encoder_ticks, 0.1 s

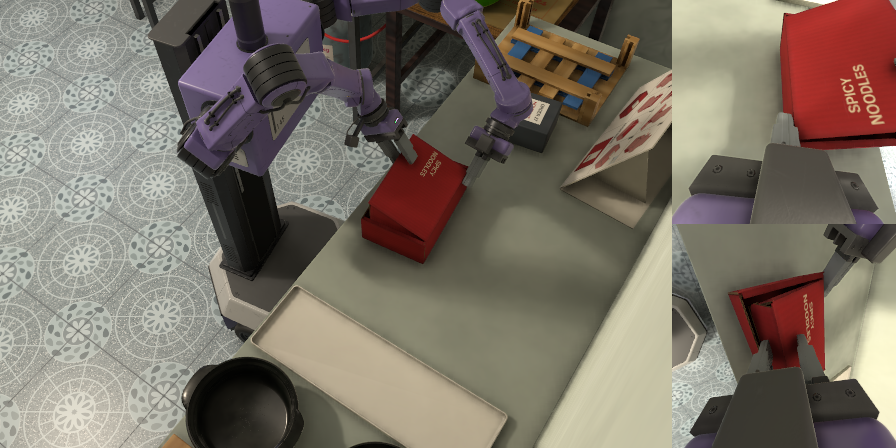R joints 146 -4 57 123 -70 -60 48, 395 31 126, 56 -3 -83, 83 -5 56, 37. L joints 96 36 65 77 -7 -68 -72, 547 69 69, -18 -74 -65, -97 23 0, 0. Torso joints 688. Base. Camera 778 -924 1387, -29 48 -83, 89 45 -6
3714,1998,2700,3446,1250,1364,2590,37,3136,2462,2783,2929,1969,1269,1229,0,688,0,0,2048

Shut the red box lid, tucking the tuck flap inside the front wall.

3686,2012,2698,3444,1268,1379,2558,48,3135,2461,2783,2931,1968,1268,1230,0,688,0,0,2048
